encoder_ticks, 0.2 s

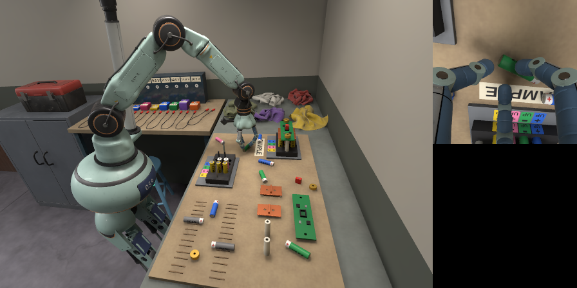R joints -25 34 99 -4 40 -38, 456 226 904, 0 1 -100, 39 92 1, 29, tips 0 -23 147, 19 11 147, -20 11 147. Torso joints 288. Base. Camera 570 -714 1455, -22 84 -50, 97 20 -9
1759,2440,3170,2000,2506,1612,29,0,-23,147,19,11,147,-20,11,147,288,0,0,2048

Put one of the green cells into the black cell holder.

1762,2451,3181,1998,2484,1602,29,0,-22,147,20,11,147,-19,11,146,288,0,0,2048
